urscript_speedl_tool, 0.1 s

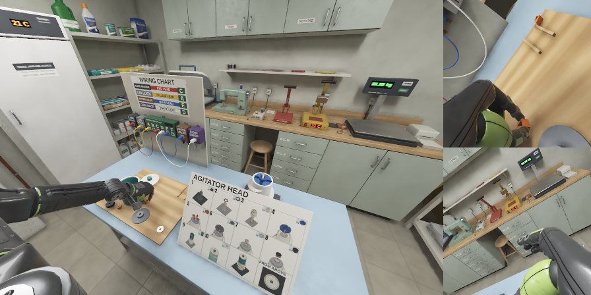R 505 178 144, -60 38 70, 77 4 63, 96, tips 15 -12 123, 21 106 124, 4 106 125, -13 107 122, -28 104 102. L -369 608 483, -21 97 13, -52 1 -85, 2, tips 16 -34 124, 18 -57 126, 6 -45 63, -10 -43 56, -22 -41 51. Base. Camera 649, 0 53 85, 100 0 0

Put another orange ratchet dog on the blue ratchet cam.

speedl(in_tool([0.001, -0.004, -0.002, 0.00, 0.00, 0.00]), a=5) # right
rq_move(0) # right
set_thumb([0.000, 0.000, 0.000]) # right
set_index([0.000, 0.000, 0.000]) # right
set_middle([0.000, 0.000, 0.000]) # right
set_ring([0.000, 0.000, 0.000]) # right
set_little([0.000, 0.000, 0.000]) # right
speedl(in_tool([0.002, -0.064, -0.160, 0.03, -0.01, 0.07]), a=5) # left
rq_move(255) # left
set_thumb([0.000, 0.000, 0.000]) # left
set_index([0.000, 0.000, 0.000]) # left
set_middle([0.000, 0.000, 0.000]) # left
set_ring([0.000, 0.000, 0.000]) # left
set_little([0.000, 0.000, 0.000]) # left
set_base([0.000, 0.000, 0.00])
